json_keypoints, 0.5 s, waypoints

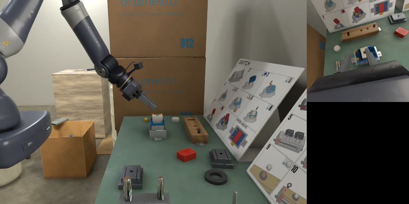R 525 202 105, 74 -5 -67, -2 -100 5, 46. Base. Camera 495 -627 329, 4 97 -25, 100 -4 -1
{"arm": {"points": [436.4, 208.7, 185.4, 526.2, 235.1, 103.5, 524.7, 169.7, 107.0]}, "base": [0.0, 0.0, 0.000]}

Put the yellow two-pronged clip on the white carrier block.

{"arm": {"points": [390.7, 310.8, 136.7, 488.7, 340.6, 66.0, 486.7, 274.5, 66.3]}, "base": [0.0, 0.1, 0.000]}
